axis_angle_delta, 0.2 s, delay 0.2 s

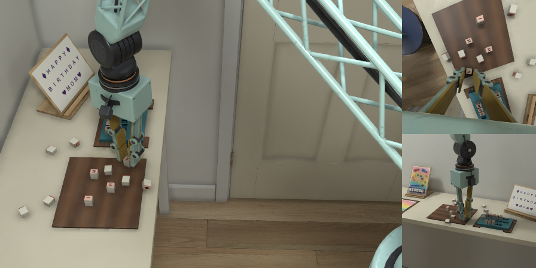R 597 -515 41, 0 0 -100, 88 -47 0, 27. Base. Camera 406 424 1035, 1 -71 -70, -100 -2 1

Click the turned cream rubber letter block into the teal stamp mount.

position: -0.2 0.0 -0.1; rotation: -0.44 0.90 0.00 0.1
base: 0.0 0.0 0.0
